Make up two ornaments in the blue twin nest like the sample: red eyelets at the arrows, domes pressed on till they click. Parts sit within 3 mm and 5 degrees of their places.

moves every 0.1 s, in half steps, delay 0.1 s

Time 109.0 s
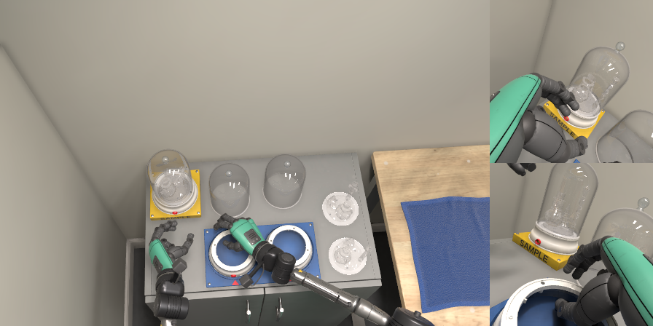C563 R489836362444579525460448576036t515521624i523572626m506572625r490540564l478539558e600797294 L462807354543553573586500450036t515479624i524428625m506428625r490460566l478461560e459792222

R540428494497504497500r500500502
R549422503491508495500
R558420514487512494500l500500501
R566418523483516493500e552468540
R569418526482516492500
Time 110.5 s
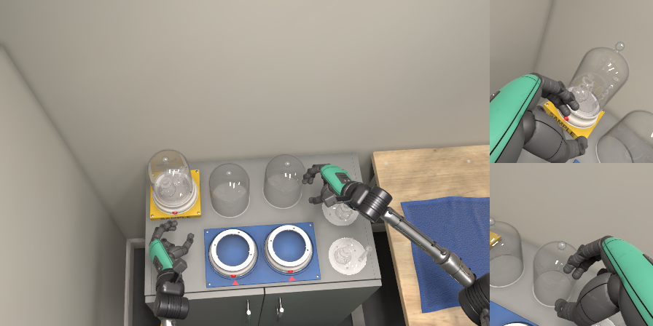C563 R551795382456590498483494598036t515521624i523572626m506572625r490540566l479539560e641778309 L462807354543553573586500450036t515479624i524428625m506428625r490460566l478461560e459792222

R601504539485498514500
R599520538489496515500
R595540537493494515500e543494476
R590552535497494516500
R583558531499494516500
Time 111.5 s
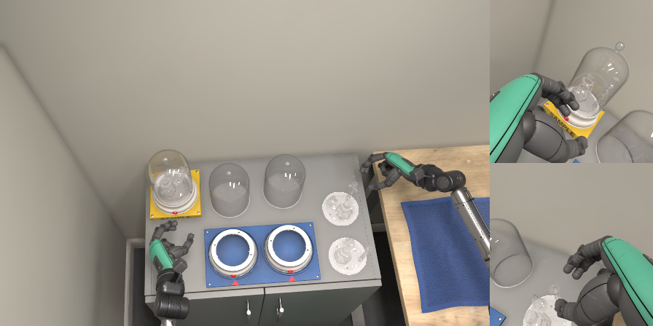C563 R588812396438576484475500597036t515521624i523572626m506572625r490540566l479539560e653778301 L462807354543553573587500450036t515479624i524428625m506428625r490460566l478461560e459792222

hold
hold
hold
R488516498500498500500t500503500i500497500m500497500
R478532497t500505499i500496499m500497499
R474538496t501518496i499490498m500491497r500500498l500500498
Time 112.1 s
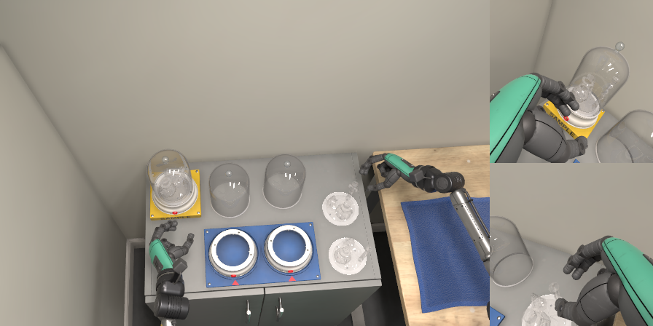C563 R587814396438577484475500597033t515523624i523571626m506570625r490540566l479539560e652779301 L462807354543553573587500450036t515479624i524428625m506428625r490460566l478461560e459792222

R476534496t500503500i500498500m500498500r500500499l501500500
R477528495500498500500t501512497i500494498m500494498r500500498l500500499
R481522494t499492502i501504501m500504502r500500501l500500501
R489512496t499492502
Rt499490502i500505501
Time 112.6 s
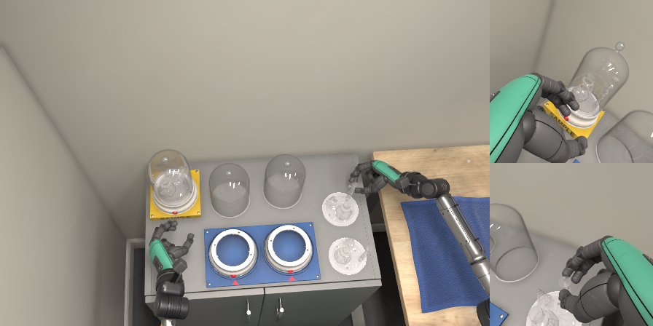C563 R581822395438576483473500596021t515531623i524566625m506567625r490540565l478539559e648782301 L462807354543553573587500450036t515479624i524428625m506428625r490460566l478461560e459792222

R500500500i500502500
Rt500499500
Rt500504500i500497500m500496500
Rt500505500i500495500m500494499
Rt500505500m500494499
Rt500504500i500495500m500495500
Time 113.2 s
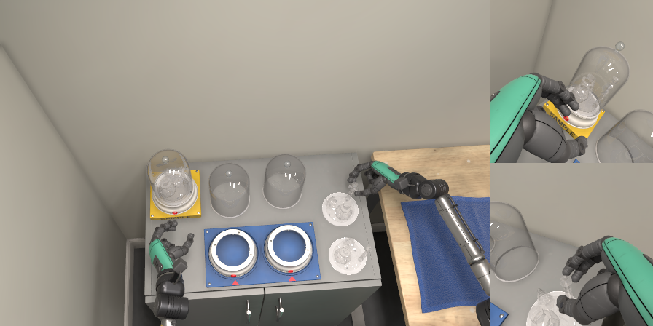C563 R581822395438576483474500596022t515528624i524565625m506565625r490540566l478539560e648783301 L462807354543553573587500450036t515479624i524428625m506428625r490460566l478461560e459792222

Rt500504500i500495500m500496500
Rt500504500i500495500m500495500
Rt500504500i500495500m500495500
Rt500504500i500495500m500495500
Rt500504500i500495500m500495500
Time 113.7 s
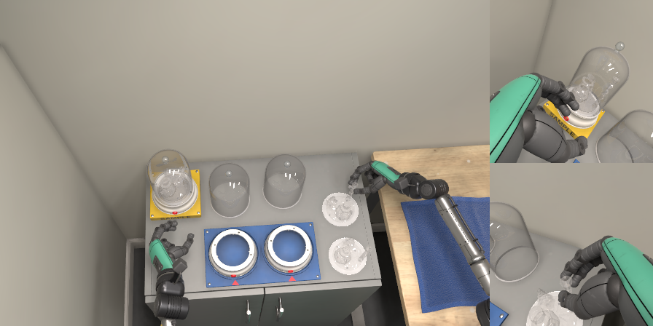C563 R581822395438576483474500596009t515534624i524558626m506557625r490540566l478539560e648783301 L462807354543553573587500450036t515479624i524428625m506428625r490460566l478461560e459792222

Rt500499500i500499500m500497500
Rt501506498i499497499m500498499r500500499
Rt501513495i498494497m500497497r500500497l500500497
R500496500t502518494i498492497m500495497l501500497
R500476500t502516495m500494497r500500497
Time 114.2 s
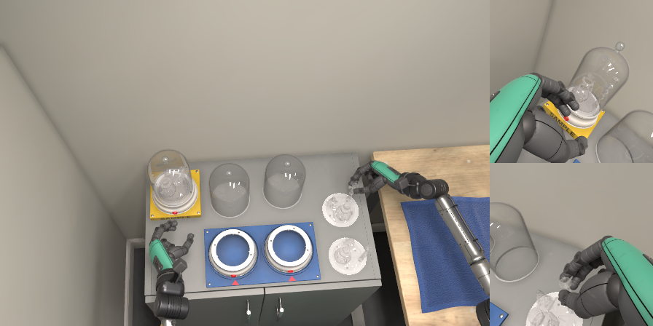C563 R581822395438577483474500596005t515536624i523557625m506555625r490540564l478539558e648783301 L462807354543553573587500450036t515479624i524428625m506428625r490460566l478461560e459792222

R499452497500502500500t502514495r500500497l501501498
R492432491500506500500l501501498
R482424477500512500500r500500497l500500498
R465442459498522499500l500500498
R449466442498530499500r500501497l500500498
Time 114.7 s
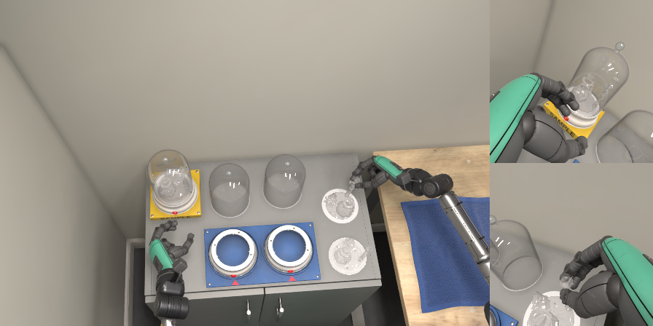C563 R578808392437577488480500598004t514537624i523557625m506555625r490540560l479540554e654779299 L462807354543553573586500450036t515479624i524428625m506428625r490460566l478461560e459792222

R441482435498534499500
R439486434499536502500r500501498l500501498
R439488434499538502500
R439486436498538499500
R440486437498536499500t503514496r499501499l500501499
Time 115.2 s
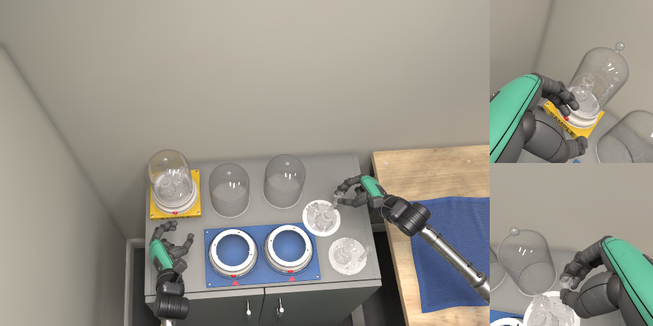C563 R565804377436577506509500600004t514537624i523556625m506555625r490541557l478541552e655784294 L462807354543553573587500450036t515479624i524428625m506428625r490460566l478461560e459792222

R440488437500536500500
R439488436500536500500
R440490439498536499500m499493496r500502499
R446504445498532499500e427530498
R457522457500526500500
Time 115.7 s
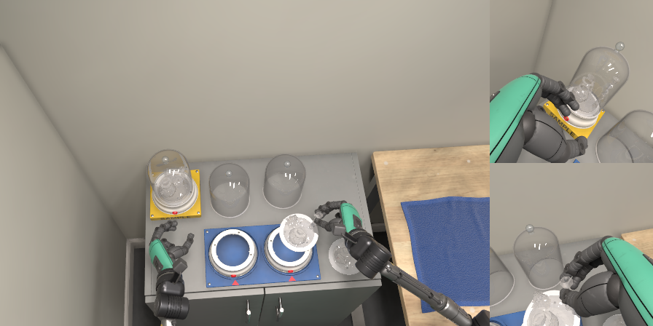C563 R550800362441577526541500591004t515537624i523557626m506555625r490542556l478542551e638796291 L462807354542553573587500450036t515479624i524428625m506428625r490460566l478461560e459792222

R476534476500514500500
R492536491
R500522500t503514495m500495498
R502508501
hold
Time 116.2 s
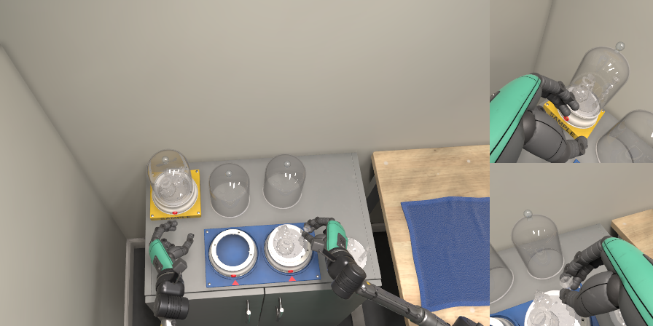C563 R544806356445576533551500586004t515537624i524557626m506555624r490543555l478542551e632800289 L462807354543553573587500450036t515479624i524428625m506428625r490460566l478461560e459792222

hold
R500502500497504497500
R500506500495508496500
R500510500495510496500
R501514498494512494500
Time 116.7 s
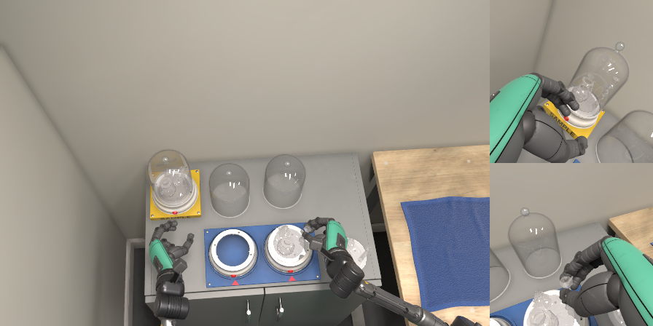C563 R544807356447578533554501584004t515537624i524557626m506555624r490543555l478542551e629800289 L462807354543553573587500450036t515479624i524428625m506428625r490460566l478461560e459792222

R501514498
R499514497
R500510500
hold
hold
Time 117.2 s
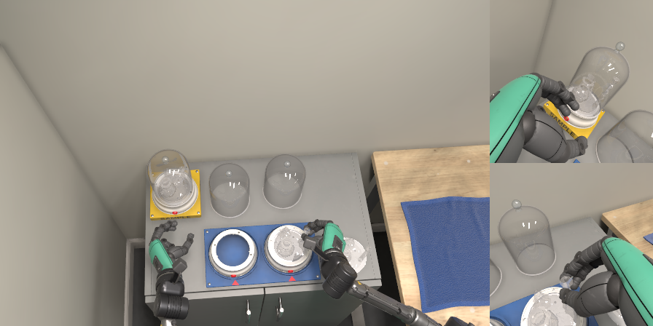C563 R544810356451580534558501581004t515537624i524557626m506555624r490543555l478542551e627801289 L462807354543553573587500450036t515479624i524428625m506428625r490460566l478461560e459792222

hold
Rt501507498i499496498m500497499 L517504487500502500500t500506500i500494500m500494500
Rt499500500i500499500m500499500 L537506470499504502500t500507500i500493500m500493500
Rt500499500i500501500m500501500 L557510453497508501500
Rt500499500i500502500m500502500 L569512442497510501500
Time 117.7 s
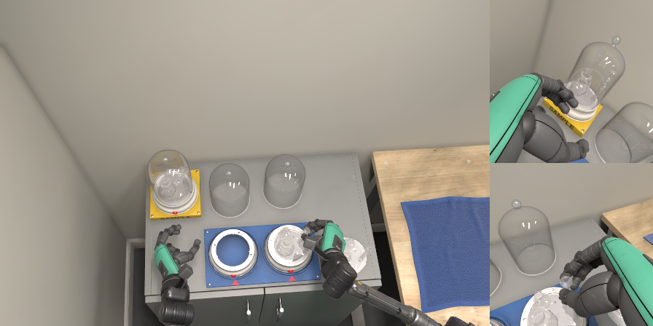C563 R544811356451580534558501581006t515535624i524558626m506555625r490543555l478542551e627801289 L469808349544554572585500447048t515485624i524422625m506421626r490460566l478461560e461793217

Rt500498500i500502500m500503500 L577514436497510501500
Rt500497500i500503500m500504500 L580514433497510503500e523504442
Rt500492500i500508500m500509501r500498504l500499503 L580514433499510504500e522500444
Rt500488500i500513500m500514501 L581514436497510501500
Ri500510500r500498507l501498506 L583516443497512501500
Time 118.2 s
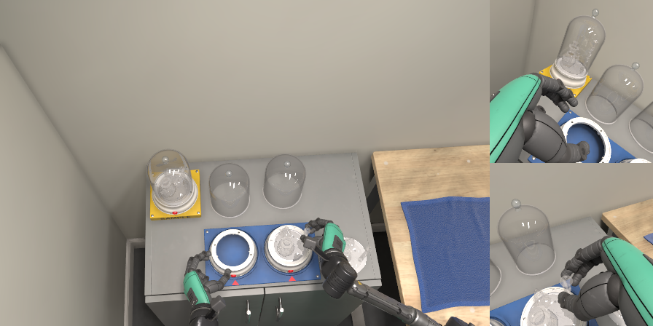C563 R544811356451580534558502581024t515527624i524567626m506565625r490542559l478541553e627801289 L489812331549556567580501440050t515486624i524421625m506421626r490460566l478461560e467794202

R503494499m500507500r500500504l500499503 L587516450497512501500
R511478493r500500504l500500503 L594518461497512503500
R521460488l500500502e512492508 L600516471497514503500e539516489
R532440493r500500502e519486512 L601516486497514501500e537522508
R539430508501498503500r500500502e522484516 L600518503497514501500e541530524
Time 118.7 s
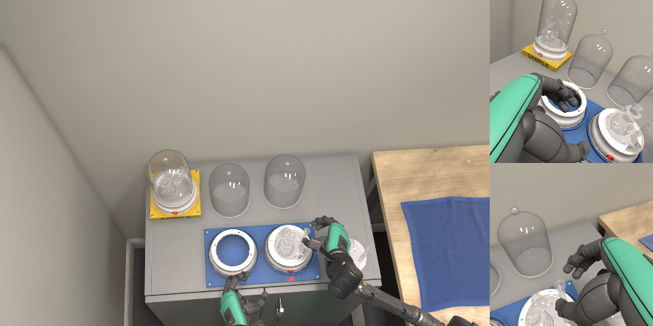C563 R547805354451580534558501581036t515522624i524572626m506572625r490541564l478540558e629800289 L512816322554559560574501432050t515486624i524421625m506421626r490460566l478461560e476797196

R544438539504496506500l501500501e530482518 L599518519497512503500e547538542
R547448570506494508500r500499501e536478520 L597516531497512503500
R550452585508492509500e536474520 L596516541497512503500
R552454588508492509500l500499501e534474519 L592516548497512501500
R548456585508494509500e528474517 L590514552497512501500
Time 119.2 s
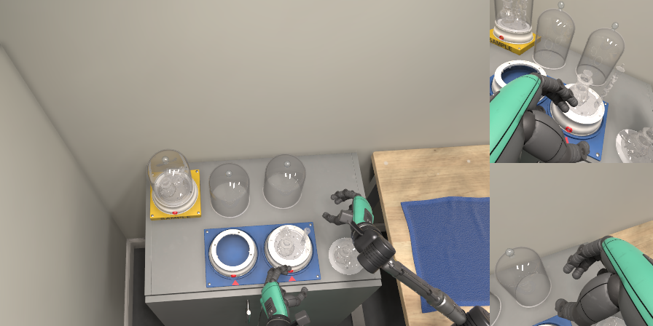C563 R559790369445576535554501584036t515521624i524572626m506572625r490540566l479540559e636795294 L538821329559562552566501425050t515486624i524421625m506421626r490460566l478461560e488806207

R545460577508494509500e522476517 L589514551497512503500
R534468557506496506500e517482514 L585512550497510503500e526510584
R524480537503498505500 L576512545497510501500e498500592
R510488520501498503500 L556508535498508499500e485492579
L537506522e486492556
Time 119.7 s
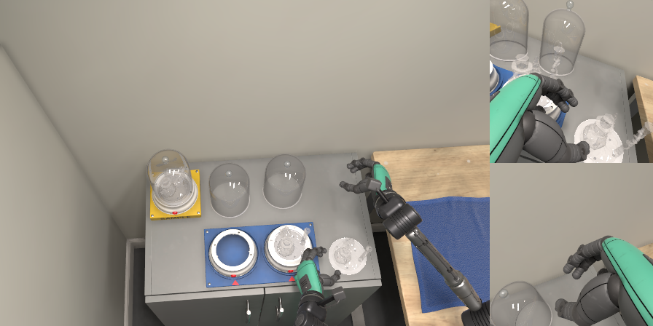C563 R568782385439571535550501586036t515521624i524572626m506572625r490540566l478539560e642790298 L560824341562564545558501419050t515486624i524421625m506421626r490460566l478461560e497810228

L518504510498502499500
hold
hold
hold
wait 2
L509512511t501495500i500502500m500502499
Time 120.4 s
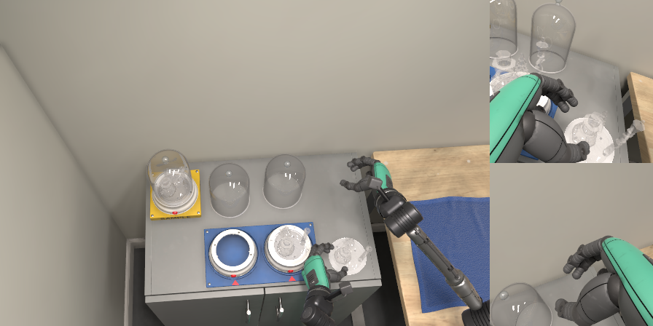C563 R568782385439571535550500587036t515521624i524572626m506572625r490540566l478539560e642789298 L564825343563564544557500418050t515486624i524421625m506421626r490460566l478461560e495809236

L520526521500498500500t501482498i499508499m500508498r500500498l501500498
L526530525t500495500i500502500m500502500r500500501l501500500
L524528522t500504501r500500501
L522524517l500500501
L517518512
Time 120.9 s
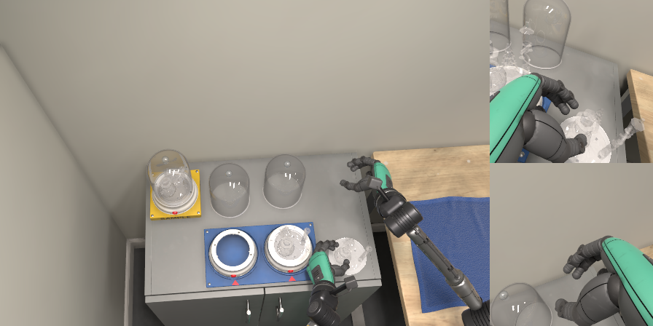C563 R568782385439571535550500587036t515521624i524572626m506572625r490540566l478539560e642789298 L569831348563564544558500418041t515480624i523424625m506424625r490460566l479461559e502809239

L510508507t500501500
hold
hold
hold
Lt500494500i500505500m500505500
hold
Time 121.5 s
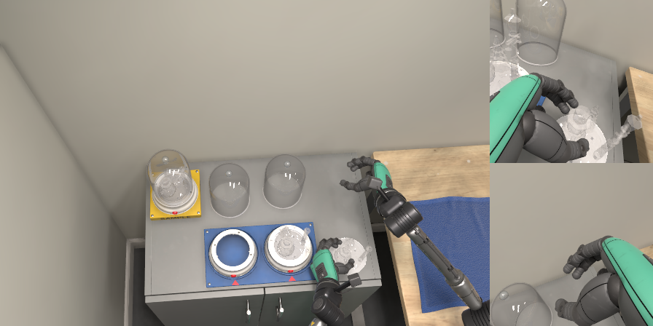C563 R568782385439571535550500587036t515521624i524572626m506572625r490540566l478539560e642789298 L571833350563564544558500418043t515482625i524424625m506424625r490460566l479461560e503809240

Lt500495500i500505500m500505500
Lt500495500i500504500m500505500
Lt500496500i500504500m500505500
Lt500495500i500504500m500505500
Lt500498500i500502500m500505500
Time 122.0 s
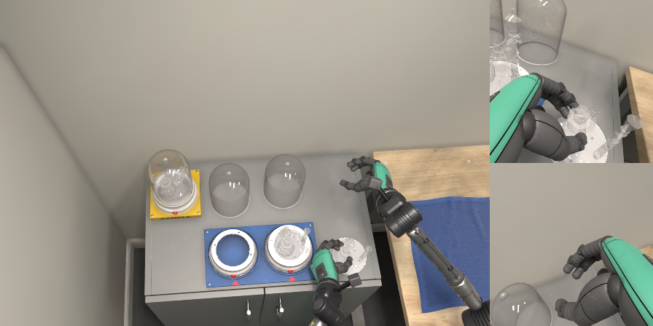C563 R568782385439571535550500587036t515521624i524572626m506572625r490540566l478539560e642789298 L571833350563564544558500418026t515474625i524431625m506433625r490460566l479461560e503809240

Lt500500499i500499500m500505500
Lm500502500
Lt501487497i499506499m500504498r500500499l500500499
Lt502476493i499511497m500508496r500500497l500500497
Lt503469489i499514496m500513494l501500497
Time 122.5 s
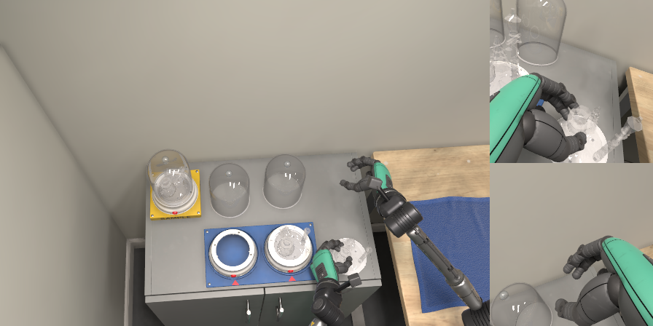C563 R568782385439571535550500587036t515521624i524572626m506572625r490540566l478539560e642789298 L570833350563564544558500418023t515472624i523433625m506435625r490460565l479461558e503809240

L500488500t503472490m499514494r500500497
L501466498i498514496r500500497l501499497e493496508
L494440494r500500497e487496508
L485424487500498500500r500500497l500500498e484498503
L465428472500494500500i498515495m500511495r500500497l500500498e466498493
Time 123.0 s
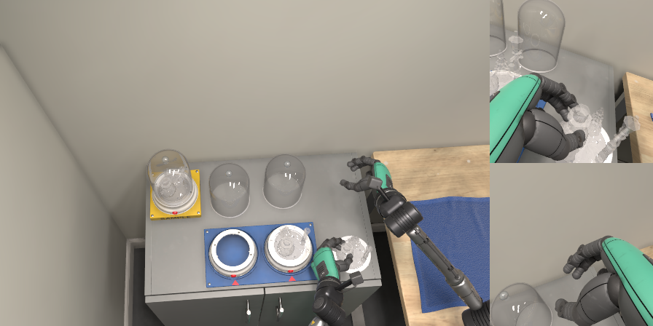C563 R568782385439571535550500587036t515521624i524572626m506572625r490540566l478539560e642789298 L570825349562564545558500419021t515470624i524432625m506437625r491460560l479460554e502809241

L442446452500492500500e448500471
L425464438500490500500e444500446
L418472434500488500500r499499498l500499499e445498434
L418472434500488500500e445490430
L418476434500488500500e443484427
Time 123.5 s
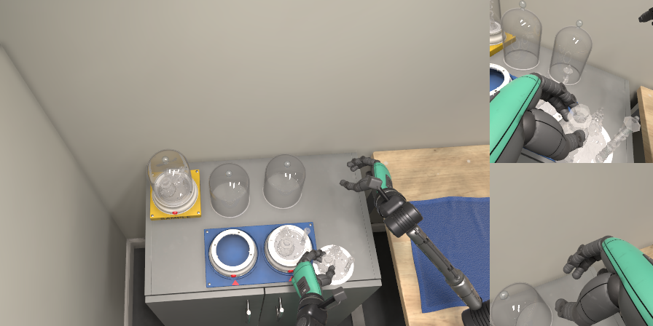C563 R568782385439571535550500587036t515521624i524572626m506572625r490540566l478539560e642789298 L550812334558564550566500425021t515470624i524433625m506437625r490459557l479459552e487808228

L415478439500486500500r500498499l500499499e441478429
L411478444500486500500e440472430
L406480459500484500500e444468440
L400488483500482500500e447466456
L399494508500482500500
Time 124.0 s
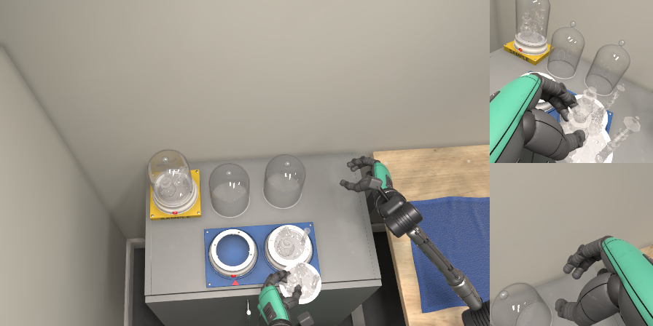C563 R568782385439571535550500587036t515521624i524572626m506572625r490540566l478539560e642789298 L529807322551564557574500433021t515470624i524433625m506437625r490458556l478458551e475802214

L401496527500482500500
L409500547500482500500
L417506564500482500500e489500534
L422510572500482500500e494504546
L426510575500484500500e499506550
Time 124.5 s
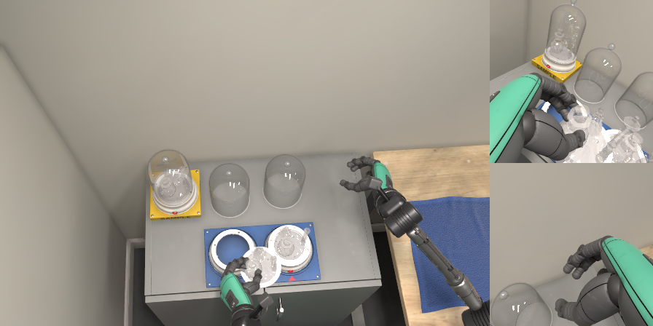C563 R568782385439571535550500587036t515521624i524572626m506572625r490540566l478539560e642789298 L505807333542564564584500446021t515470624i524433625m506437625r490457556l478458551e467798214

L434516569500486500500e504506545
L444528556499488502500e508506534
L463538536499490502500e511508518
L484540516e511508504
L499532504
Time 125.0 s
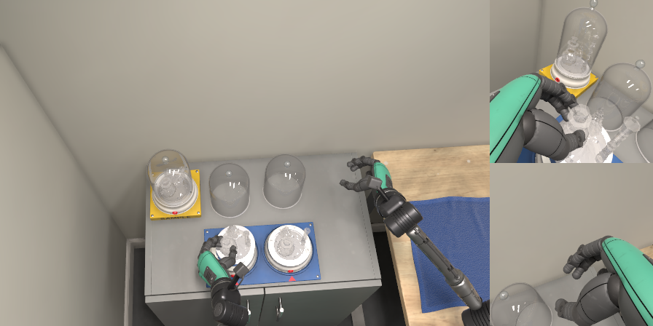C563 R568782385439571535550500587036t515521624i524572626m506572625r490540566l478539560e642789298 L490815348535565568589500455021t515470624i524433625m506437625r490457556l478458551e469800224

L503516499502500501500
Lt504474490i498515495
hold
hold
L501500498497496501500
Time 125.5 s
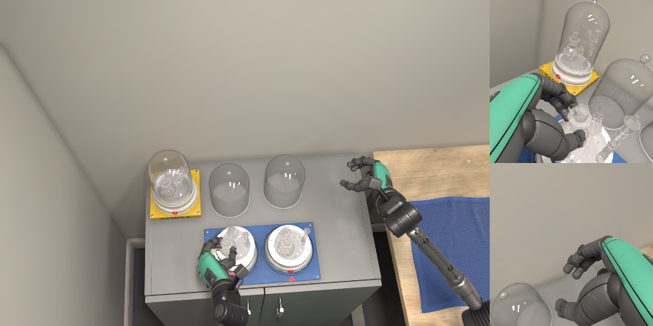C563 R568782385439571535550500587036t515521624i524572626m506572625r490540566l478539560e642789298 L491817348534564569589501455020t516470624i524432625m506437625r490457556l478458551e470800224

L501500496497490503500
L504502495496484505500
L506504494494480504500
L506504494494482504500
L506504496496486505500
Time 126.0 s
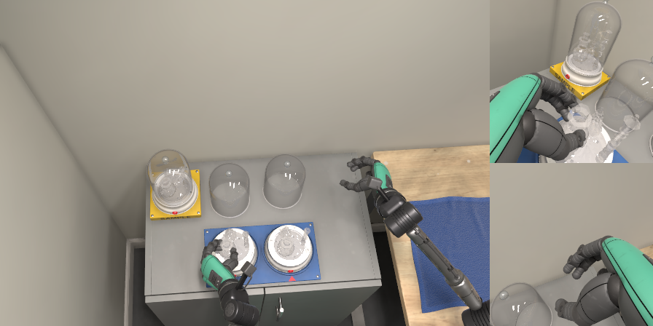C563 R568782385439571535550500587036t515521624i524572626m506572625r490540566l478539560e642789298 L491818347523568570594502467020t516470624i524432625m506437625r490457556l478458551e476804226

L503502499497490503500
L501500498497492501500
L501500498
hold
hold
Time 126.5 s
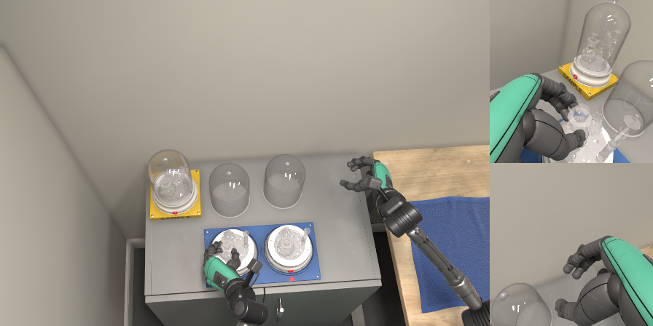C563 R568782385439571535550500587036t515521624i524572626m506572625r490540566l478539560e642789298 L491819346518570570596504472020t516470624i524432625m506437625r490457556l478458551e479805227

hold
L500508500501502503500
L502516501503502505500
L502518501
L500512500
L498506499
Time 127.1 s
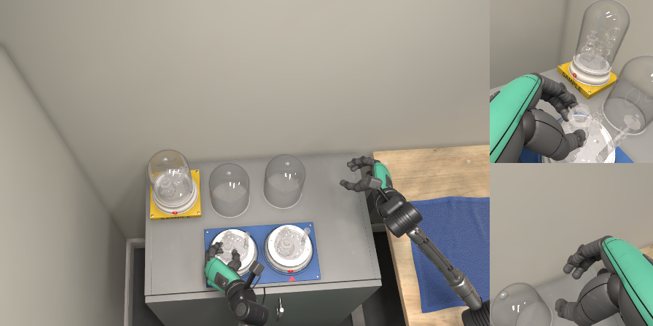C563 R568782385439571535550500587036t515521624i524572626m506572625r490540566l478539560e642789298 L492822346517569570596506471020t516470624i524432625m506437625r490457556l478458551e479805226

hold
Lt504475491i497517495
L500500500
Lt502481494i498513497m500508497
Lt500493498i500504499m500503499
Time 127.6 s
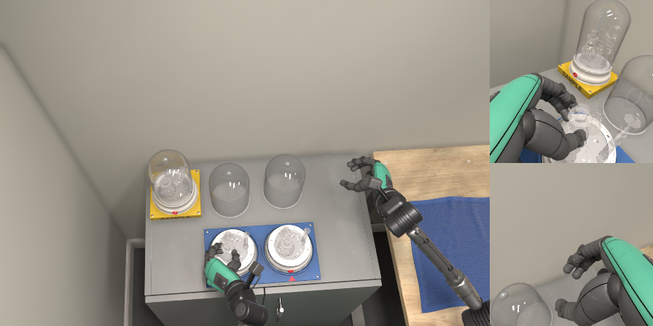C563 R568782385439571535550500587036t515521624i524572626m506572625r490540566l478539560e642789298 L491822346517569570596506471021t516470624i523432626m506437624r490457556l478458551e479805226

Lt499500500i501500500m500499500
Lt500501500i500499500m500498500
Lt500501500i500498500m500498500
Lt500502500i500498500m500497500
Lt500506499i500495499m500493500r500501501l500501501
Lt499512500i500490499m500488500r500503503
Lt499511501i500491500m500489501r500502506l501502505
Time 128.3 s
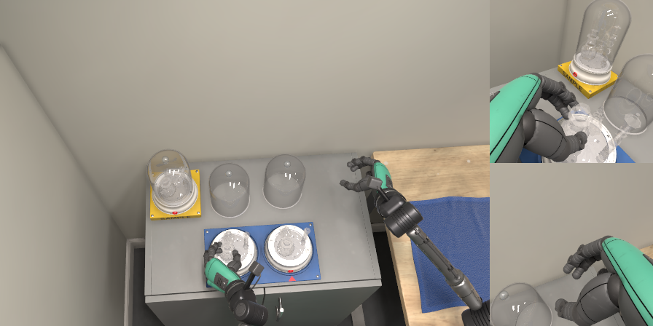C563 R568782385439571535550500587036t515521624i524572626m506572625r490540566l478539560e642789298 L491822346517569570596506471033t516476624i524426625m506430625r490458557l478459552e479805226

Li500496500l501501504
Lt500503500m500497500r500500503
Lr500500502l500500502
L499496497r500500502
L496480486r500500502l500500502e486494491
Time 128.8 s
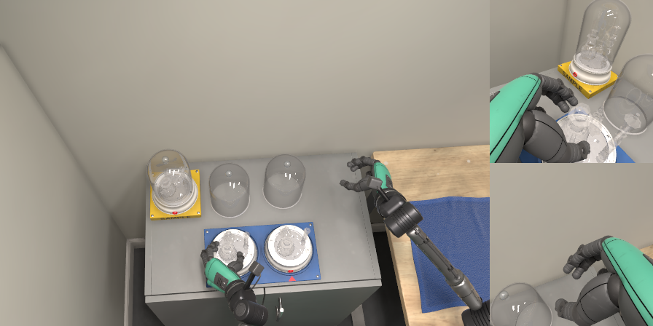C563 R568782385439571535550500587036t515521624i524572626m506572625r490540566l478539560e642789298 L491822346517569570596506471050t515486624i524420625m506421625r490460563l478460557e479805226

L494460473r500500502l500500502e480490485
L494438473500498500500r500500502e483492493
L494422487500496500500e493496515
L498416520499492497500l501500501e509502557
L502414553499488497500e524502596
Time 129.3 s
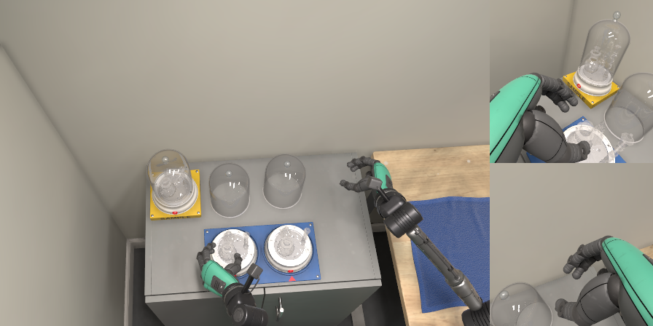C563 R568782385439571535550500587036t515521624i524572626m506572625r490540566l478539560e642789298 L490806343515569571597505475050t515486624i524420625m506421625r490460566l479461559e477804229

L507420576497486497500e536494618
L507430584499484497500e541484620
L507460590499482497500e544476611
L509496597497480495500e533466599
L510526593499482496500e509454585
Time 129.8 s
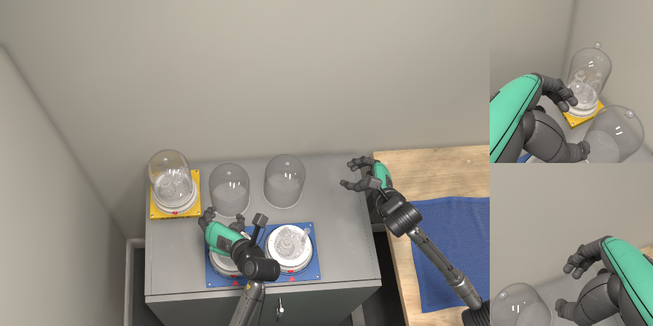C563 R568782385439571535550500587036t515521624i524572626m506572625r490540566l478539560e642789298 L491793366506570571599502490050t515486624i524420625m506421625r490460566l479461559e486799259

L507544584499484497500e492450571
L501542561499486497500e490460551
L500530540e502476532
L500516519501496498500e504490514
hold
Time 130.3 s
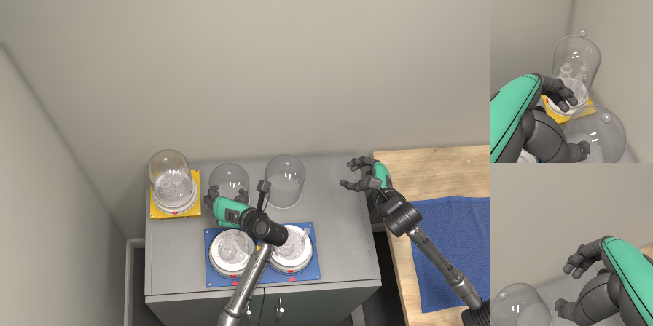C563 R568782385439571535550500587036t515521624i524572626m506572625r490540566l478539560e642789298 L492801381500571571600500499050t515486624i524420625m506421625r490460566l479461559e486791270

hold
hold
hold
Lt500506501i500492500m500496500r500500501
Lt500523500i499475496m500483499r499498514l500501504
Lt499538492i498460488m499465493r497476541l499495528
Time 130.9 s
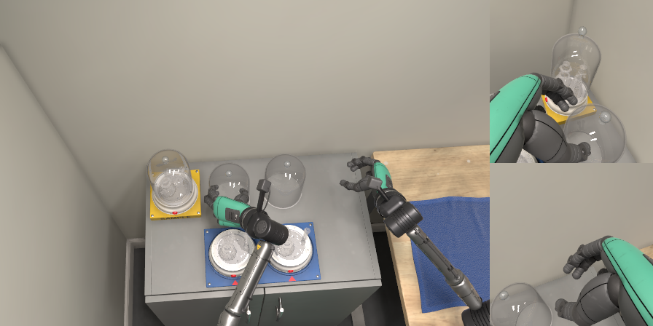C563 R568782385439571535550500587036t515521624i524572626m506572625r490540566l478539560e642789298 L492801381500571571600500500068t515495626i524410625m506414625r490460570l479461561e486790271

Lt498539483i497463484m498459485r496434544l494462545
Lt497527483i498476486m498472487r498420522l491420522
Lm499483490r501441498l492426496
Lt502505495r501471490
Lt502502498r500488493l500488489
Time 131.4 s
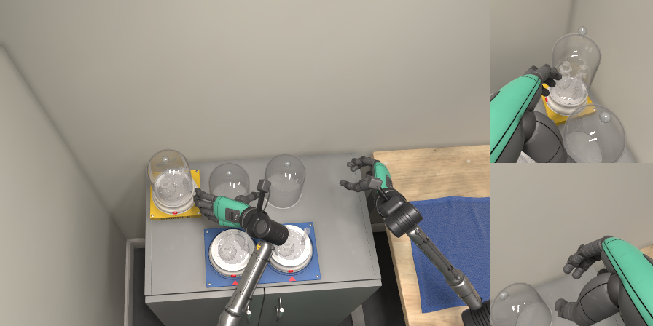C563 R568782385439571535550500587036t515521624i524572626m506572625r490540566l478539560e642789298 L492801381500571571600500500096t513536607i521371607m504371609r488375608l470381590e486790271

L500502500t502498502i500502503m500503503r500500501l501498499
L499518510t501495504i500504504m500505504
L499536523i500505504m500505504
L498546531t500498501i500502501m500501500
L498548533t500492505i500505503m500502501r500500501
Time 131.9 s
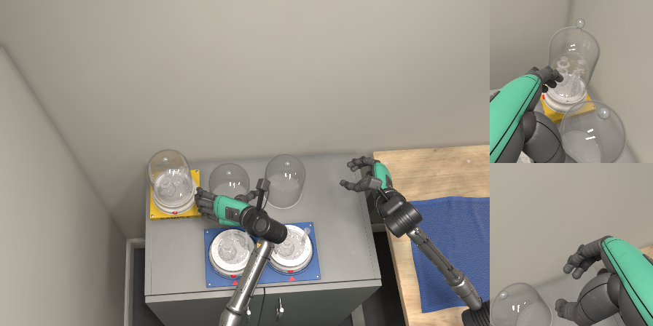C563 R568782385439571535550500587036t515521624i524572626m506572625r490540566l478539560e642789298 L492808385500571571600500500096t515532610i521375611m504375613r488375609l471380589e488790272

L500544534t500499502i500499500m499500500
L501538530t500495503i500503502m500503501
L500530525t500503499i500499500m500500501
L500524521
L500514513
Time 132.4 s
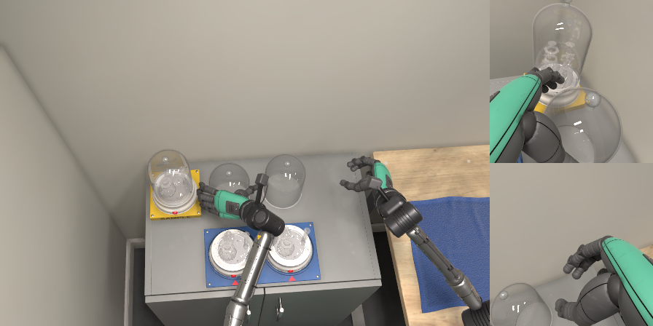C563 R568782385439571535550500587036t515521624i524572626m506572625r490540566l478539560e642789298 L491817392500571571600500500096t515529613i521377613m504376613r488375610l471380589e493788276

hold
hold
hold
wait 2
Lt500494503i500507505m500506504r500506505l501504504
Lt500489506i500513508m500512508r500512508l501509508
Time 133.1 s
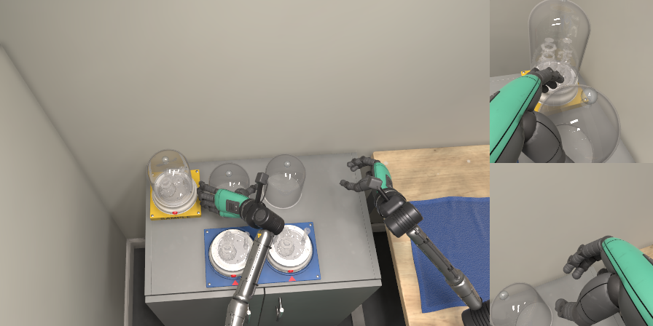C563 R568782385439571535550500587036t515521624i524572626m506572625r490540566l478539560e642789298 L491818393500571571600500500096t515530613i521377614m504377615r488376611l471381590e494787277

Lt500489507i500513509m500512509r500513509l501510509
Li500512507m500512507r500513507l500510508
Lt500496502i500512505m500513504r500513504l500510507
Lt500504498i500501500m500513502r500513502l500509506
Lt501501498i499503501m500499500r500503500l500504503
